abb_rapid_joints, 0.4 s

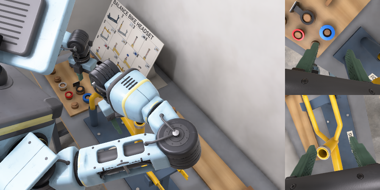R joints 135 45 -97 133 -85 101 16, 382 -219 335, 18 -27 -95, -92 31 -26, 65. L joints 92 36 -75 96 -110 89 70, 529 177 154, 6 -3 -100, 23 -97 5, 53. Torso joints 425. Base. Camera -160 -758 1276, 51 46 -73, 68 -73 2
T_ROB_R: MoveAbsJ [135.0,45.1,-96.5,133.4,-85.4,101.5,16.2], vmax, fine, tool0;
T_ROB_R: g_MoveTo 64.8;
T_ROB_L: MoveAbsJ [91.9,36.3,-75.1,95.9,-109.8,89.1,69.8], vmax, fine, tool0;
T_ROB_L: g_MoveTo 52.9;
Set_torso [425.5];
Set_base [0.0,0.0,0.0];

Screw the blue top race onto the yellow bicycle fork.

T_ROB_R: MoveAbsJ [135.0,45.2,-96.5,133.5,-85.4,101.5,16.3], vmax, fine, tool0;
T_ROB_L: MoveAbsJ [85.8,33.9,-76.9,87.3,-113.4,84.5,74.5], vmax, fine, tool0;
Set_base [0.1,0.1,0.0];
